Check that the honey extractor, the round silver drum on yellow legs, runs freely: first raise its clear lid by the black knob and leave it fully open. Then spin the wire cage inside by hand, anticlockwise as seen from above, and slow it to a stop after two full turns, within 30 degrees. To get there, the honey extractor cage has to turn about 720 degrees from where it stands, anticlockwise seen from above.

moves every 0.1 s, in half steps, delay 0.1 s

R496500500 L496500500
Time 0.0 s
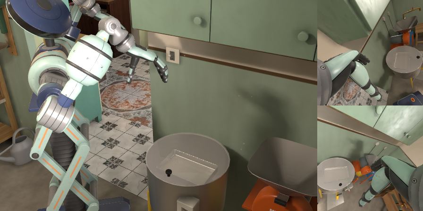C530 R485623510499600499599501516096t515488623i521606624m504606625r487607622e411632473 L444624616500600501401500483096t515512623i521394624m504394625r487393622e404579693

hold
Ri501500500r500489501 L497498499
Ri502500500m501500500r500458494
Rm502500500r502437467
Rm502500500r503452448
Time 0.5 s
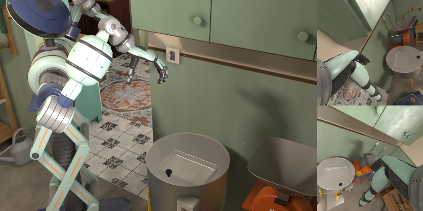C530 R485623510499600499599501516096t515488623i523605624m505606625r488560612e410632473 L444624616500600501401500483096t515512623i521394624m504394625r487393622e405579693

Ri501500500r502481459
Rr501497481
Rr500499493
Ri500498501r500500495
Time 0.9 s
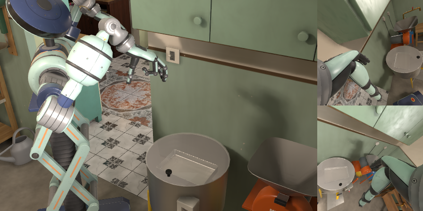C530 R484623510499600499599501516096t515488623i524605624m506606625r490539569e410632473 L444624616500600501401500483096t515512623i521394624m504394625r487393622e405579693

R499510503502502499500t500504501i500493501m500496500
R500530504504506498500t500507501i500490501m500493500
R501558508507512497500t500509501i500490500m500490500
R504582514511516495500t500510500i500490500m500490500
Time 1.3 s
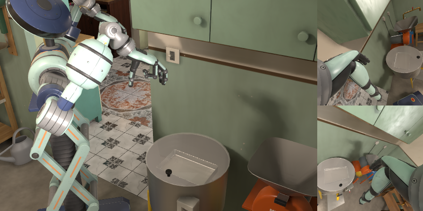C530 R485627511500600501599500513090t515493624i524596626m506601625r490540566e410634472 L444624616500600501401500483096t515512623i521394624m504394625r487393622e405579693

R505598515515520493500t500510500i500496500m500490500
R505604515516524493500t500505500i500496500m500494500
R505604515516526493500t500505500i500496500m500495500
R503604516518528492500t500502500i500501500m500499500
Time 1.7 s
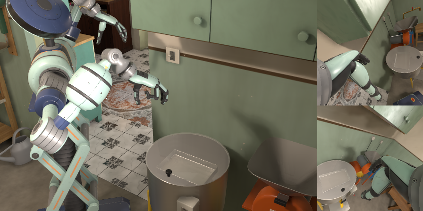C530 R487652515507599512600494494069t515504624i524588626m506589625r490540566e402651468 L444624616499600501401500483096t515512623i521394624m504394625r487393622e405579693

R503606516520530491500t500510500i500498500m500496500r500500499e475546498
R503606516520530491500t500502500m500498500r501500500e478542499
R503604516519530489500t500505500m500497500r500500499
R503604516519530489500t500498500m500499500r500500501
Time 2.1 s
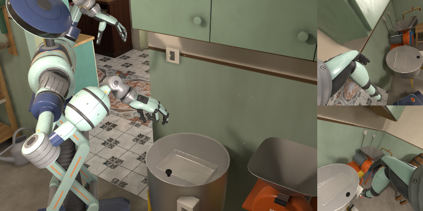C530 R489675519518595524595490470061t515510624i523586626m506586625r490540566e393664468 L444624616500600501401500483096t515512623i521394624m504394625r487393622e405579693

R503606516520530491500
R503606516518530492500
R505606515518530492500e524462496
R507606516518528492500e546446495
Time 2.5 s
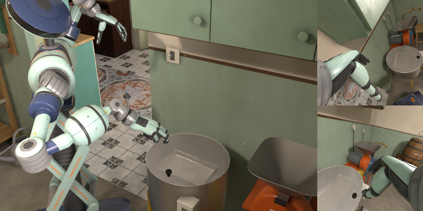C530 R491698523530590531585490448062t515508624i523586626m506586625r490540567e388664467 L444624616500600501401500483096t515512623i521394624m504394625r487393622e405579693

R508606518518526492500e574442500
R510602517516526491500e600446508
R511602519515524493500e619462517
R513598520513522494500e626482527 Le518512505
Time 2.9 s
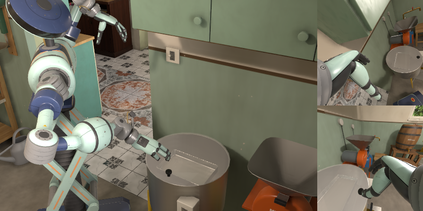C530 R494721527541584535573493432062t515508624i523586626m506586625r490540567e401656468 L444624616500600501401500483096t515512623i521394624m504394625r487393622e405579693

R514584516509516496500e611502532
R512572517507508497500e590514530
R505544511
R501512502
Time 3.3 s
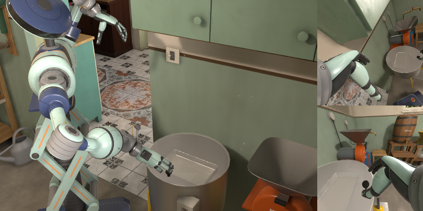C530 R497735530545582536568495427062t515508624i523586626m506586625r490540567e414657472 L444624616499600501401500483096t515512623i521394624m504394625r487393622e405579693

hold
R495498498
hold
R502512499t500504500i500497500m500496500
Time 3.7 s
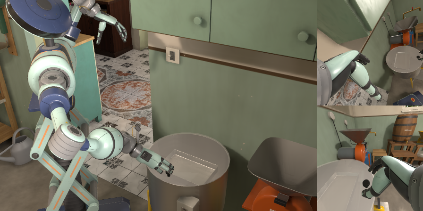C530 R497736531545582536568494427062t515508624i523586626m506586625r490540567e416657472 L444624616500600501401500483096t515512623i521394624m504394625r487393622e405579693

R508530499t500505500i500496500m500495500
R512540501t500505500i500496500m500495500e547520523
R511540506t500504500i500495500m500495500e548524524
R508532507t500504500i500495500m500495500e544524524
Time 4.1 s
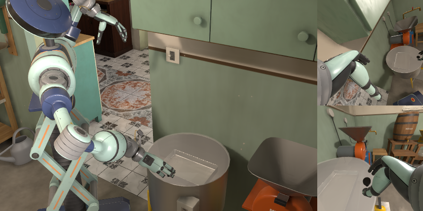C530 R499742531545582536568495427053t515513624i523581626m506580625r490540567e419659474 L444624616500600501401500483096t515512623i521394624m504394625r487393622e405579693

R504520505t500504500i500495500m500495500e533522520
R501510502t500504500i500495500m500495500
Rt500504500i500495500m500495500
Rt500504500i500494500m500495500
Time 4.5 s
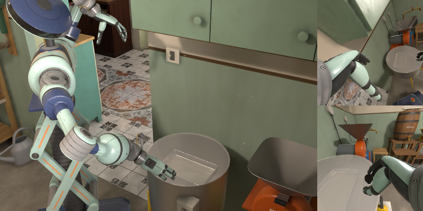C530 R500747532545582536568494427040t515518624i523574626m506573625r490540567e423662476 L444624616500600501401500483096t515512623i521394624m504394625r487393622e405579693

Rt500504500i500494500m500495500
Rt500504500i500494500m500495500
Rt499504500i500494500m500495500
Rt499504500i500494500m500495500
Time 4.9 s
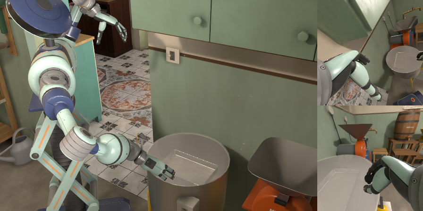C530 R500747532545582536568494427029t515523624i524567626m506567625r490540567e423662476 L444624616500600501401500483096t515512623i521394624m504394625r487393622e405579693

Rt500505500i500499500m500495500
Rt500505500i500500499m500495500
Rt500505500m500495500
Rt500505500m500495500
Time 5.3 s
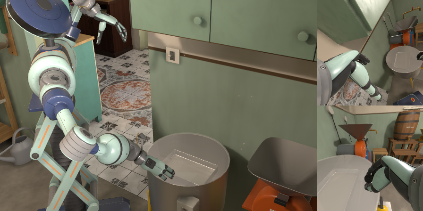C530 R500747532545582536568494427020t515529625i524567626m506562626r490540567e423662476 L444624616500600501401500483096t515512623i521394624m504394625r487393622e405579693

Rt500505500m500494500
Rt500500499m500494500
R498494501498502501500t500502499m500499499r500500499
R499482503496502502500t501515496i499493499m499494497r500500498
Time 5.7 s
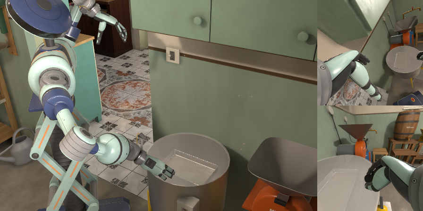C530 R500746532545582536568494427018t515530624i524567625m507558626r490540567e423662476 L444624616500600501401500483096t515512623i521394624m504394625r487393622e405579693

R500464504493500503500t503526491i498488497m499489494r500500497
R501444506488500503500t505531487i498485495m499485492r500500497
R504424509485502505500i498485495r500500497
R507408515481502506500t505530487i498485495m499485492r500500497
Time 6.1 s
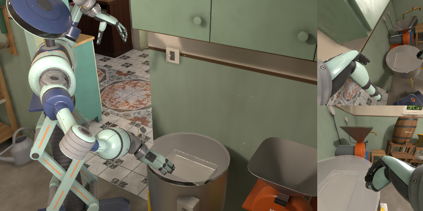C530 R501737533543586528567490427013t514533624i524566625m506558625r490540563e423660476 L444624616499600501401500483096t515512623i521394624m504394625r487393622e405579693

R512400521479502507500r500500497
R514398527477502508500r500500497e558472531
R518398531477502508500e567468538
R523400536477502508500t506529488i498484495r500501497e575466545
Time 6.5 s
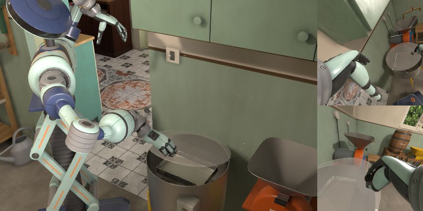C530 R504717538537592512567482428013t513534624i524566625m506557625r490540559e430654479 L444624616499600501401500483096t515512623i521394624m504394625r487393622e405579693

R524404540477502508500e576464553
R527406545479500507500e578460562
R531410550479500507500r500501499e581462573
R535412554477500508500e580456580 Le515510504
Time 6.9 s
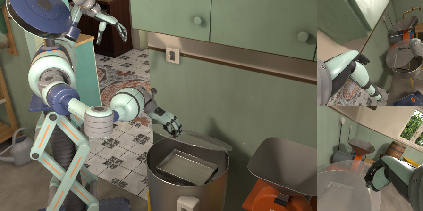C530 R511698546531595496568474431012t513535624i525565626m506557625r490542557e444646490 L444624616499600501401500483096t515512623i521394624m504394625r487393622e405579693

R537418558477500508500e575454589
R536422561478500505500e568462592
R537428562480500505500e560460594
R532440558481500506500t509526489i497485494r500501499e550460592
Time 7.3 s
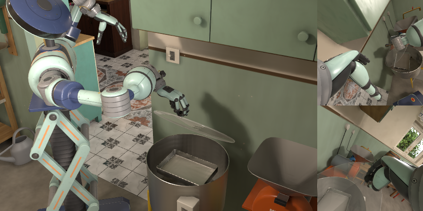C530 R519682558526594480570467436009t511536623i525564625m506556624r490542556e456636506 L444624616499600501401500483096t515512623i521394624m504394625r487393622e404579693

R526454548485500505500e536460580
R519464538490498502500e526464567
R511476524496498500500t511526488i497484494m499488494e517476547
Re511490530
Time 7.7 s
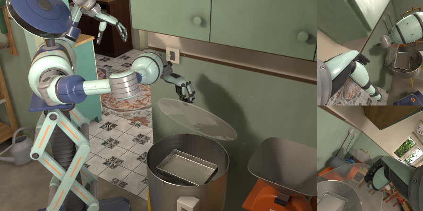C530 R524676565523593471572464440008t511537623i524565625m506556624r490543555e460629516 L444624616499600501401500483096t515512623i521394624m504394625r487393622e404579693

hold
hold
Rt512525489i497485494m500489495
R494498501t506513496i498493498m501495498
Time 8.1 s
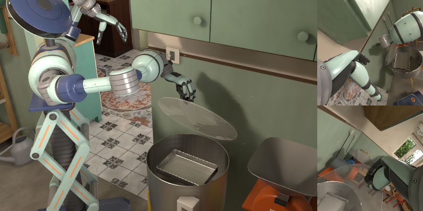C530 R525676565523593472572464440009t511536623i524564625m505555624r490543555e460626518 L444624616499600501401500483096t515512623i521394624m504394625r487393622e404579693

Rt500501500i501500500m501500500
R494498501500502500500t500499500i501500500m500501500
Ri500500499
R496500502t499499500i499500500m499501500
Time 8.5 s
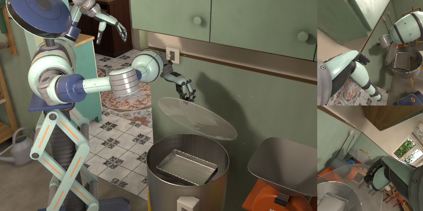C530 R524675565523593471571464440012t511535623i525567626m505557624r490543555e460627518 L444624616500600501401500483096t515512623i521394624m504394625r487393622e404579693

Rt500498500i499501500m500501500
Rt501493500i500505500m500506500r500499501
Rt503487500i500509499m500513500r500499505
Rt504482501i500510500m501515501r500499505
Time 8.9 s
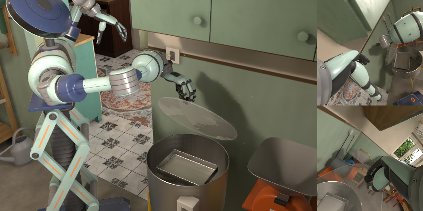C530 R524675566523593471571464440024t512528623i524572625m505564624r490542557e460627518 L444624616500600501401500483096t515512623i521394624m504394625r487393622e404579693

Ri500510500m501513501r500499505
Rt502490500i500509500m501511501r500499505
Rt501496500i500505500r500499505
Ri500501500
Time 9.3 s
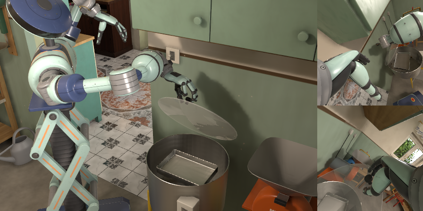C530 R524676566523593471571464440053t515514624i524584625m506579625r490541564e460627518 L444624616499600501401500483096t515512623i521394624m504394625r487393622e404579693

Ri500498500
R495494498500500496500
R491484495500498491500i500498500
R483466490503498483500
R472448482506498475500e480474480
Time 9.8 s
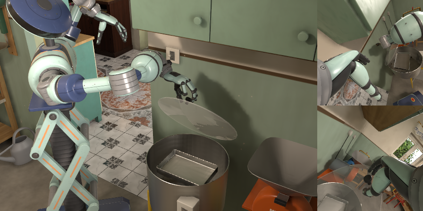C530 R524674565526592472570462440053t515513624i524582625m506580625r490541566e460626517 L444624616499600501401500483096t515512623i521394624m504394625r487393622e404579693

R462442473509498472500e470464472
R454444466512498473500
R455466459512498477500
R463496451514498483500
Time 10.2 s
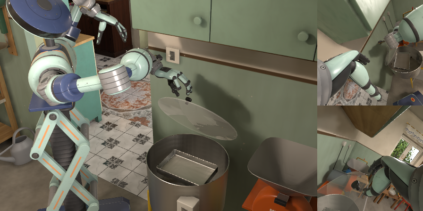C530 R517662559546586480562452438052t515513624i524581625m506580625r490541566e450621504 L444624616500600501401500483096t515512623i521394624m504394625r487393622e404579693

R476530456518496487500
R487558466524496489500
R495576480526494489500e490556467
R502584490529492487500e493562475
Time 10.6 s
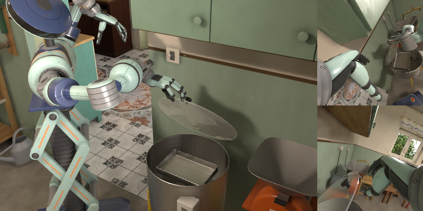C530 R513670552555583494559456432052t515513624i524581625m506580625r490541566e443631492 L444624616499600501401500483096t515512623i521394624m504394625r487393622e404579693

R509570505529492487500
R518550520524492489500
R527524536518492492500
R532504547515494493500
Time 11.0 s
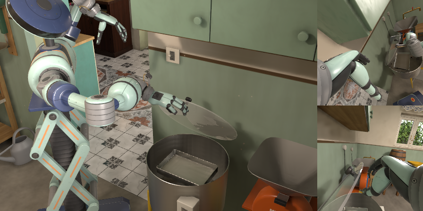C530 R517683555562577513560464428052t515513624i524581625m506580625r490541566e443640490 L444624616500600501401500483096t515512623i521394624m504394625r487393622e404579693

R534490553511494495500
R534484553507496497500
R536476556502496499500i500499500e548484559
R542472564496496502500e553474575
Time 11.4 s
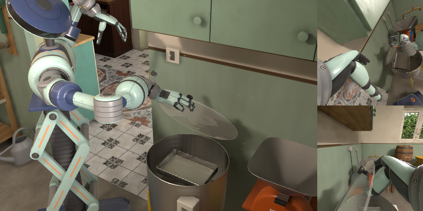C530 R524682564564574520561467428053t515513624i523582625m506580625r490541566e449639496 L444624616500600501401500483096t515512623i521394624m504394625r487393622e404579693

R551470574493496503500i501498500
R554474581491496504500
R555480583493496503500
R554484581493496503500e547492600
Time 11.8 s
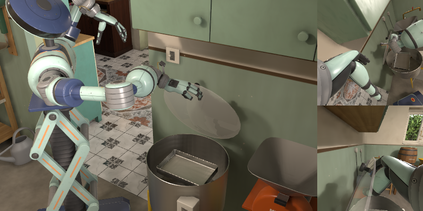C530 R536677581562576519563466430052t515513624i523581625m506580625r490541566e460634515 L444624616500600501401500483096t515512623i521394624m504394625r487393622e404579693

R553492579494496505500i502498500e541496602
R551496580494496505500
R549504575493498503500
R544508568495498502500
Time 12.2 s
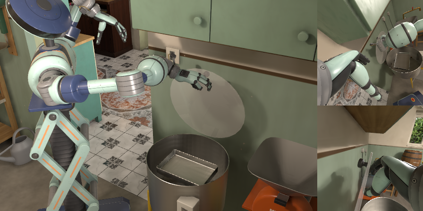C530 R547676597559579516566465433052t514514624i524580625m506580625r490541566e467633533 L443624616500600501401500483096t515512623i521394624m504394625r487393622e404579693

R535510554497498503500
R525510541497498503500t503498501
R517506528
R512506521t504498501i499501500e507512550
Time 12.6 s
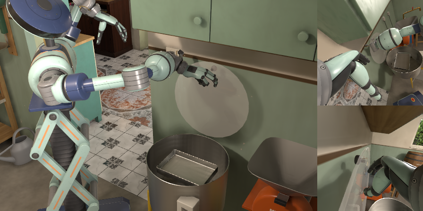C530 R555678607556582514567465435050t512515624i525579625m506580625r490541566e469635544 L444624616500600501401500483096t515512623i521394624m504394625r487393622e404579693

R498508505498500501500t505498500e503510527
R482512484499500503500
R462520464500500509500t506497500
R443526447500498520500t501499500
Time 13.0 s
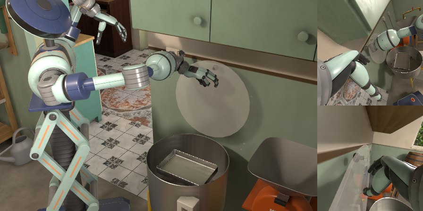C530 R553681607555583514568466435052t517513624i524580625m506580625r490541566e469635541 L444624617500600501401500483096t515512623i521394624m504394625r487393622e404579693

R427532441500496529500t498500500e490508439
R419536442499494533500t498501500e488504444
R421538450500494535500e488506453
R424542457499494538500e489514461 L496500502
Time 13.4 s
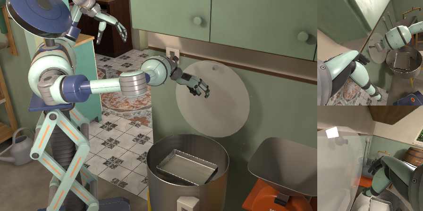C530 R538688595536592515576481438052t516513624i524580625m506581625r490541566e465635526 L444624616500600501401500483096t515512623i521394624m504394625r487393622e404579693

R428542462500494539500e491514471
R429540464500494539500
R430540466499494538500
R429542468499494538500
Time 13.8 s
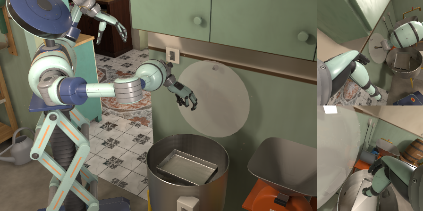C530 R524697588512598516581500441052t516513624i524580625m506581625r490541566e463636518 L444624617499600501401500483096t515512623i521394624m504394625r487393622e404580693

R430544470499496538500
R433546473499494538500
R433550473499494538500e499520494
R431554474498494536500e500522496
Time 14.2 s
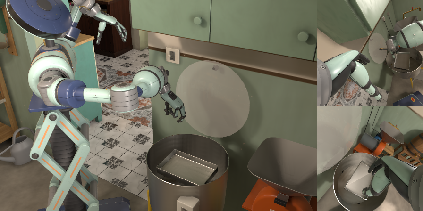C530 R506708581481597516580525445052t516513624i524580625m506581625r490541566e459641510 L444624616500600501401500483096t515512623i521394624m504394625r487393622e404580693

R429560475498494536500
R429566475499494538500
R435572477500496535500
R441578480500496530500
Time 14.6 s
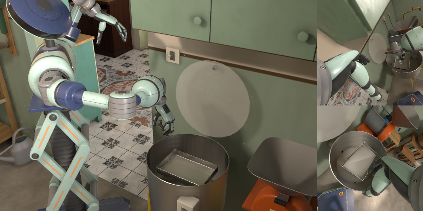C530 R491722575455588514572545448052t516513624i524580625m506581625r490541566e458648507 L444624616500600501401500483096t515512623i521394624m504394625r487393622e404580693

R455572487499496522500
R474556492499498512500
R488534497
R493514499
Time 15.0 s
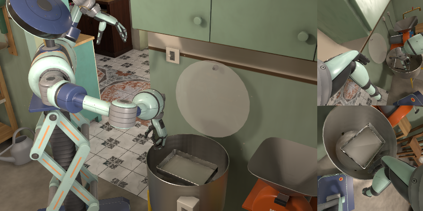C530 R483734572443581512566555449052t516513624i524580625m506581625r490541566e458654507 L444624616500600501401500483096t515512623i521394624m504394625r487393622e404580693

R496502500500500500500
hold
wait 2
R497496499
hold
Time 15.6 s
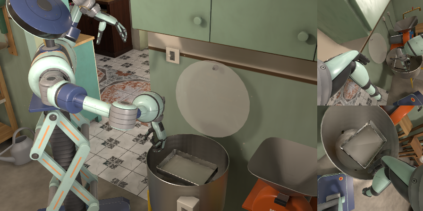C530 R482737572442581512566555449052t516513624i524580625m506581625r490541566e458655507 L444624616500600501401500483096t515512623i521394624m504394625r487393622e404580693

R496496500
hold
hold
hold
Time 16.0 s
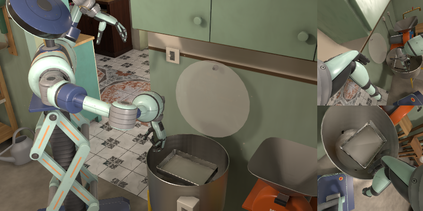C530 R482736572442581512566555449052t516513624i524580625m506581625r490541566e458655507 L444624616500600501401500483096t515512623i521394624m504394625r487393622e404580693

Rt506503501i500505500m500501500
Rt532520497i501521497m500512501r500499509
Rt550543484i502543488m500534501r498510537
Rt544561466i502548480m499554490r494555553
Rt513566456i501534480m498551480r493598524
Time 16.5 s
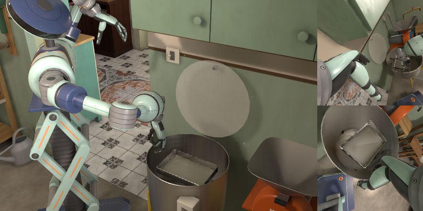C530 R482736572442581512566555449053t560543616i525614619m506607628r489543594e458655507 L444624616500600501401500483096t515512623i521394624m504394625r487393622e404580693

Rt488550464m499530483r495585494
Rt489524482i500507493m499512491
Rt494507495i501503497m500505495r500511491
Rt500494508i502495505m500473515r500495504
